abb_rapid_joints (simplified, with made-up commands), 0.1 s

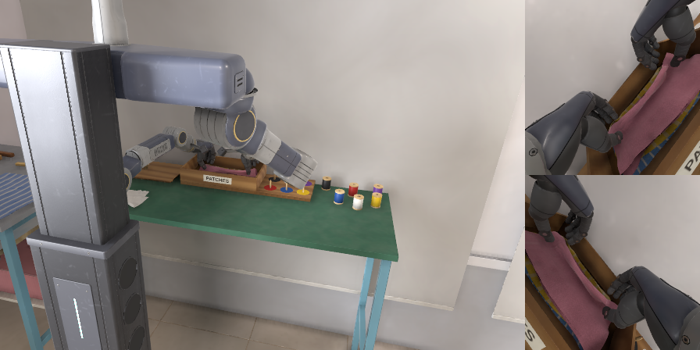R joints 25 56 -80 61 22 -32 33, 697 -94 52, 34 0 -94, 88 35 32, 24, tips 15 27 124, 21 67 126, 4 66 125, -13 67 122, -28 68 109. L joints -7 35 -7 61 6 -40 -10, 695 74 52, 34 0 -94, -88 34 -32, 24, tips 15 -28 125, 21 -66 126, 4 -67 125, -13 -66 122, -28 -69 109. Torso joints 598. Base. Camera -643 -456 631, 89 20 -40, 24 -97 4
T_ROB_R: MoveAbsJ [25.4,55.6,-79.7,61.1,21.7,-31.7,32.9], v10, fine, tool0;
T_ROB_R: g_MoveTo 24.2;
T_ROB_R: Set_thumb [15.0,27.4,124.2];
T_ROB_R: Set_index [20.9,66.7,125.6];
T_ROB_R: Set_middle [3.9,66.4,125.3];
T_ROB_R: Set_ring [-12.8,66.7,121.7];
T_ROB_R: Set_little [-27.9,68.3,109.2];
T_ROB_L: MoveAbsJ [-6.7,35.4,-7.0,60.7,5.9,-39.6,-10.0], v10, fine, tool0;
T_ROB_L: g_MoveTo 23.6;
T_ROB_L: Set_thumb [15.5,-27.8,124.5];
T_ROB_L: Set_index [21.1,-66.0,125.5];
T_ROB_L: Set_middle [3.7,-66.7,125.5];
T_ROB_L: Set_ring [-12.6,-66.5,121.6];
T_ROB_L: Set_little [-27.7,-68.7,109.2];
Set_torso [597.7];
Set_base [0.0,0.0,0.0];

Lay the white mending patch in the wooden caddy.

T_ROB_R: MoveAbsJ [26.0,56.5,-79.8,62.6,23.4,-33.4,32.1], v60, fine, tool0;
T_ROB_R: g_MoveTo 24.8;
T_ROB_R: Set_thumb [14.7,26.5,124.8];
T_ROB_R: Set_index [20.9,66.6,125.7];
T_ROB_R: Set_middle [4.0,67.0,125.2];
T_ROB_R: Set_ring [-12.5,67.1,121.7];
T_ROB_R: Set_little [-27.8,68.5,109.2];
T_ROB_L: MoveAbsJ [-6.9,35.8,-7.0,62.1,5.2,-42.0,-9.5], v60, fine, tool0;
T_ROB_L: g_MoveTo 23.8;
T_ROB_L: Set_thumb [15.4,-27.6,124.5];
T_ROB_L: Set_index [21.1,-66.1,125.5];
T_ROB_L: Set_middle [4.0,-67.3,125.9];
T_ROB_L: Set_ring [-12.6,-66.4,121.6];
T_ROB_L: Set_little [-27.6,-69.0,109.2];
